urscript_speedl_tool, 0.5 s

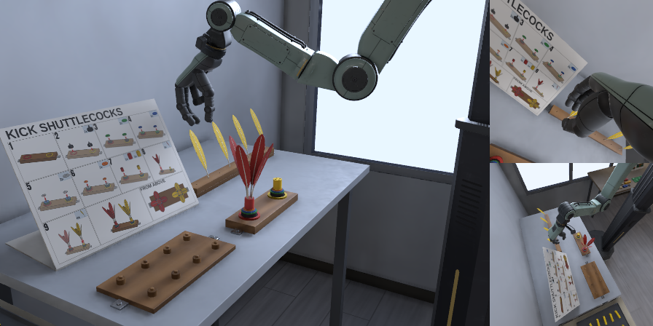R -112 278 1223, 21 97 -12, -82 25 52, 27, tips 19 33 148, 31 79 150, 8 80 150, -13 49 79. Base. Camera 1344, 0 31 95, 100 -1 0

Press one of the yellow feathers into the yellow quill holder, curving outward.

speedl(in_tool([-0.110, 0.181, -0.004, 0.22, 0.00, -0.06]), a=5)
rq_move(193)
set_thumb([0.000, 0.000, 0.000])
set_index([0.000, 0.000, 0.000])
set_middle([0.000, 0.000, 0.000])
set_ring([0.000, 0.000, 0.000])
set_base([0.000, 0.000, 0.000])
